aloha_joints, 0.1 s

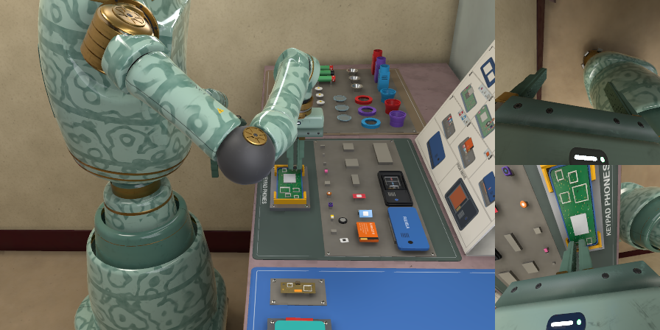R joints 68 38 -74 121 109 -123 31, 400 -139 835, -1 -1 -100, -100 0 1, 7. L joints -31 12 4 113 37 -85 26, 169 309 570, -1 -1 -100, 1 -100 1, 110. Torso joints 267. Base. Camera 366 -1147 1433, -6 86 -51, 100 5 -4
[-0.537, 0.210, 0.070, 1.964, 0.653, -1.489, 0.460, 1.00, 1.194, 0.661, -1.283, 2.109, 1.910, -2.154, 0.533, 0.06, 0.267, 0.000, 0.000, 0.000]

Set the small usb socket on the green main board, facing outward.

[-0.537, 0.209, 0.070, 1.964, 0.653, -1.489, 0.460, 1.00, 1.190, 0.662, -1.285, 2.111, 1.905, -2.151, 0.540, 0.06, 0.267, 0.000, 0.000, 0.000]
